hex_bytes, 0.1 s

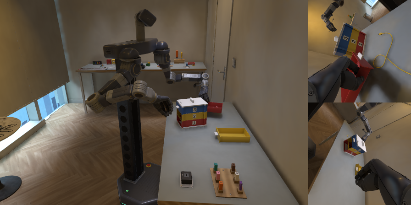R 46 478 1040, 43 90 -8, 43 -13 89, 0, tips 15 42 124, 21 51 126, 5 50 125, -12 51 122, -28 53 109. L 401 654 1618, 26 90 -35, 61 12 78, 0, tips 17 -40 123, 22 -52 126, 7 -50 124, -11 -46 121, -28 -49 110. Base. Camera 1570, -1 36 93, 100 4 0

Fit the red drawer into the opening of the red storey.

7FE806801800800800FFF800800800800800800800800800800800800800800800800806802800800800FFF8008008008008008008008008008008008008008008007FA7E8811
